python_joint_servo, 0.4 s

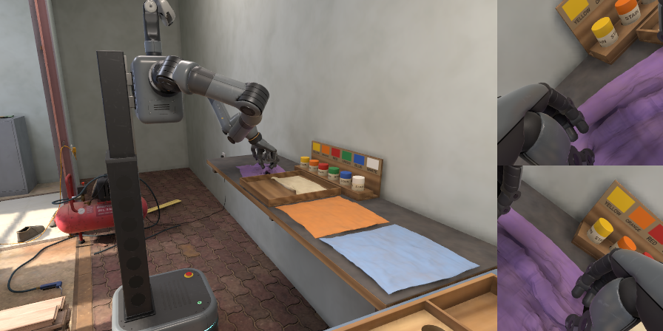R joints 59 51 -96 116 19 -71 107, 509 -78 855, -1 0 -100, 99 -12 -1, 21, tips 17 31 122, 26 69 124, 6 68 124, -13 41 66. L joints 82 54 -120 109 18 -41 109, 553 93 855, 0 -1 -100, -98 21 0, 20, tips 17 -31 122, 25 -68 123, 6 -67 123, -13 -40 66. Torso joints 711. Base. Camera -104 -1340 1218, 37 90 -25, 92 -39 -1
right.servo_j([1.033, 0.897, -1.667, 2.026, 0.338, -1.244, 1.874])
right.gripper.move(0.021)
right.move_thumb(0.017, 0.031, 0.122)
right.move_index(0.026, 0.069, 0.124)
right.move_middle(0.006, 0.068, 0.124)
right.move_ring(-0.013, 0.041, 0.066)
left.servo_j([1.430, 0.935, -2.094, 1.905, 0.314, -0.711, 1.902])
left.gripper.move(0.020)
left.move_thumb(0.017, -0.031, 0.122)
left.move_index(0.025, -0.068, 0.123)
left.move_middle(0.006, -0.067, 0.123)
left.move_ring(-0.013, -0.040, 0.066)
torso.move(0.711)
base.move(0.000, 0.000, 0.000)

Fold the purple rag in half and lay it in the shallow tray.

right.servo_j([1.019, 0.862, -1.663, 1.990, 0.331, -1.272, 1.914])
right.gripper.move(0.033)
right.move_thumb(0.016, 0.022, 0.124)
right.move_index(0.025, 0.072, 0.125)
right.move_middle(0.006, 0.072, 0.125)
right.move_ring(-0.013, 0.040, 0.067)
left.servo_j([1.428, 0.900, -2.103, 1.809, 0.295, -0.597, 1.863])
left.gripper.move(0.031)
left.move_thumb(0.016, -0.023, 0.123)
left.move_index(0.025, -0.071, 0.124)
left.move_middle(0.006, -0.071, 0.125)
